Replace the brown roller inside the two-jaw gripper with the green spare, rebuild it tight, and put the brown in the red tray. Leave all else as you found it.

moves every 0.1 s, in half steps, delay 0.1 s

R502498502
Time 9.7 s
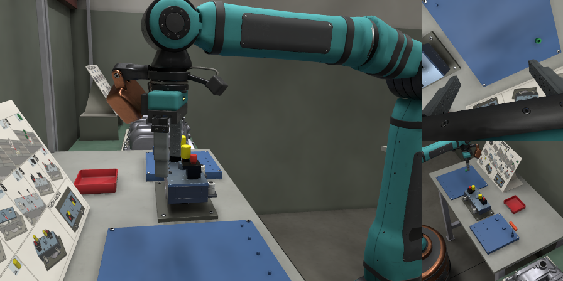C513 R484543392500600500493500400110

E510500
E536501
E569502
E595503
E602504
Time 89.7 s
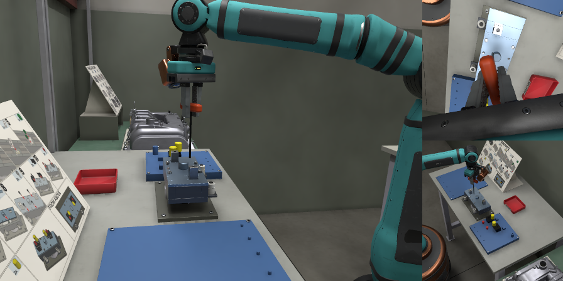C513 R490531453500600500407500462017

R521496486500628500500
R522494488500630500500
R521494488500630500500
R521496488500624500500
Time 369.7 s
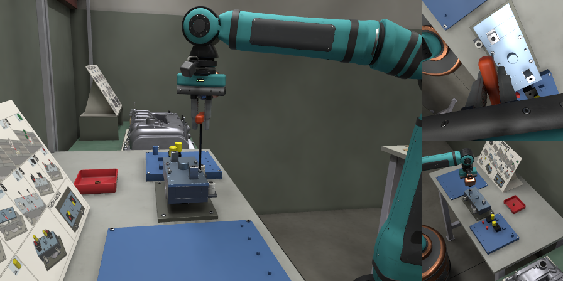C513 R496538450500600500402500480017

R502498500502366500500
R502498501500366500500
R503498500500366500500
R501496499500366500500
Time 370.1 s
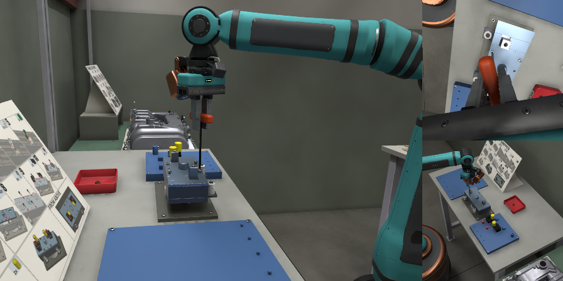C513 R496538450500600500448500414017

R502498499500366500500
R502498499498366501500
R504498499498366500500
R502498500500366500500
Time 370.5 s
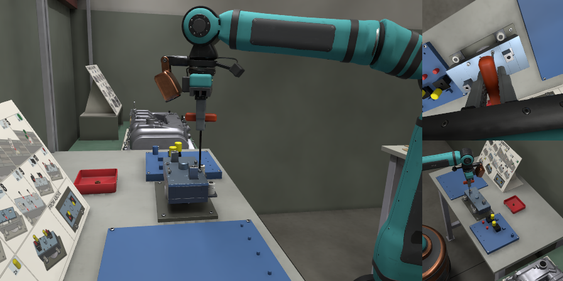C513 R496538450500600500518500402017

R502498499500366500500
R503498499500366500500
R503498500500366500500
R503496500500366500500
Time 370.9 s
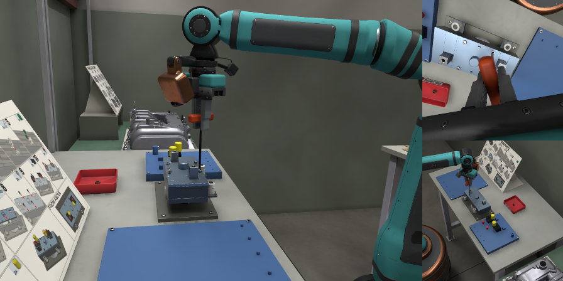C513 R496538450500600500584500446017

R502496499500366500500
R502498499499366498500
R502498500500366498500
R502500500500386500500
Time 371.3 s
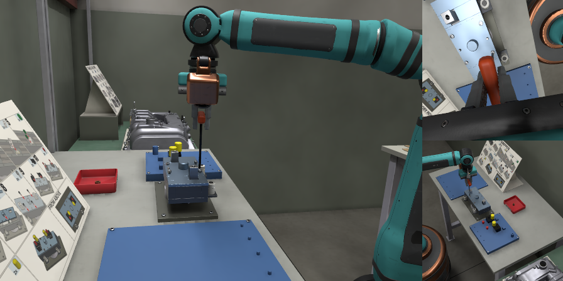C513 R496538450500600500597500525017

R502500501500430500500
R503504499500470500500
R503506500
R503506500
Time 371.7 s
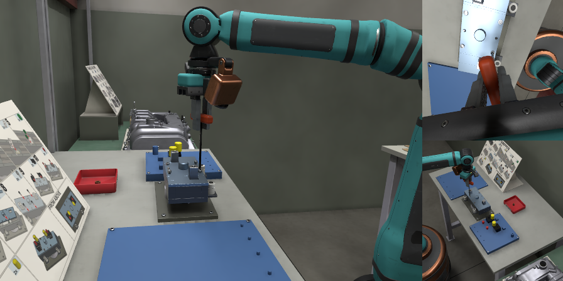C513 R496539450500600500578500563017

hold
hold
R501498498
hold
hold
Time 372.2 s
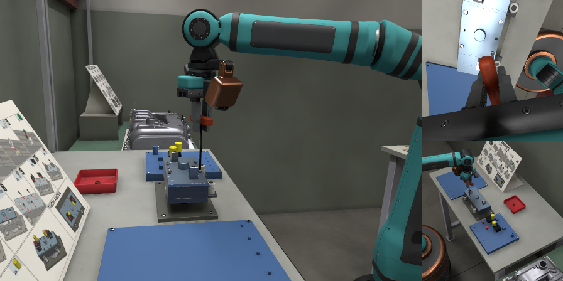C513 R496539450500600500578500562017

R503498500499546502500
R503498500499592502500
R501498498499626502500
R501498498500632500500
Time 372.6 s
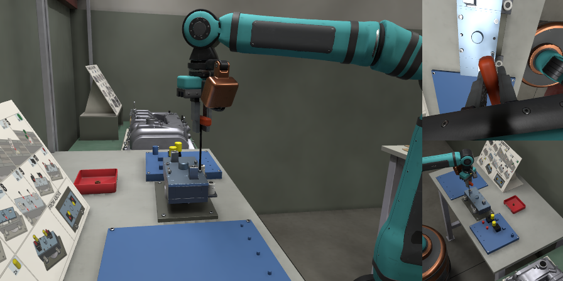C513 R496539450500600500594500533017

R500498498500632500500
R502498500500634502500
R502498500498634502500
R502498499499634503500
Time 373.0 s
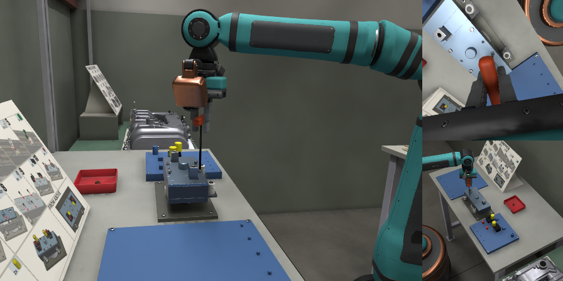C513 R496539450500600500584500445017

R502498499498634501500
R501498499500634500500
R503498499499634502500
R503498499500634500500
